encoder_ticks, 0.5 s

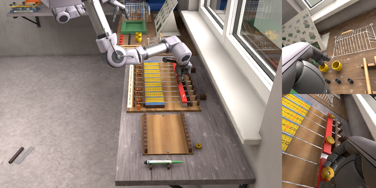R joints 4 20 90 45 -68 -48, 469 -326 48, -1 -1 -100, 72 69 -2, 27, tips 15 25 125, 22 67 124, 5 68 125, -12 43 56, -28 40 51. L joints 1 27 112 23 -75 10, 487 386 190, 0 0 -100, -100 0 0, 96, tips 15 12 123, 26 -105 124, 5 -106 125, -16 -106 122, -40 -102 103. Torso joints 571. Base. Camera -328 -1295 743, 42 73 -53, 86 -51 -1
2095,2272,3073,2565,1269,1506,27,15,25,125,22,67,124,5,68,125,-12,43,56,-28,40,51,2065,2356,3323,2305,1199,2162,96,15,12,123,26,-105,124,5,-106,125,-16,-106,122,-40,-102,103,571,0,0,2048

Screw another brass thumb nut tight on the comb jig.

2350,2236,2742,2610,886,806,27,14,25,125,22,67,125,5,67,125,-12,42,59,-28,39,53,2065,2356,3323,2305,1199,2162,96,15,12,123,26,-105,124,5,-106,125,-16,-106,122,-40,-102,103,571,0,0,2048
